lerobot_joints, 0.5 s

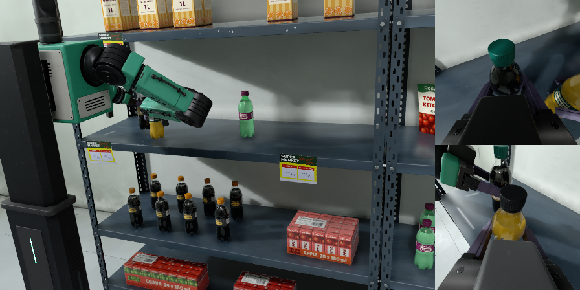R joints 36 46 -69 117 18 -36 39, 523 -1 953, 62 58 -53, 68 -73 0, 56. L joints 28 38 -50 109 12 -47 39, 597 84 966, 78 -33 -53, -39 -92 0, 56. Torso joints 800. Camera -878 -943 1348, 86 41 -31, 41 -91 -8
{"right_j1.pos": 36.3, "right_j2.pos": 46.1, "right_j3.pos": -68.6, "right_j4.pos": 117.0, "right_j5.pos": 17.6, "right_j6.pos": -36.1, "right_j7.pos": 38.8, "right_grip.pos": 70, "left_j1.pos": 27.9, "left_j2.pos": 37.6, "left_j3.pos": -49.9, "left_j4.pos": 108.6, "left_j5.pos": 12.4, "left_j6.pos": -47.0, "left_j7.pos": 39.4, "left_grip.pos": 69, "t1.pos": 800.4}

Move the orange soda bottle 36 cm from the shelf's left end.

{"right_j1.pos": 35.4, "right_j2.pos": 45.7, "right_j3.pos": -68.7, "right_j4.pos": 116.3, "right_j5.pos": 16.4, "right_j6.pos": -35.6, "right_j7.pos": 38.9, "right_grip.pos": 65, "left_j1.pos": 27.8, "left_j2.pos": 37.7, "left_j3.pos": -49.8, "left_j4.pos": 108.9, "left_j5.pos": 12.4, "left_j6.pos": -47.1, "left_j7.pos": 39.5, "left_grip.pos": 64, "t1.pos": 800.7}
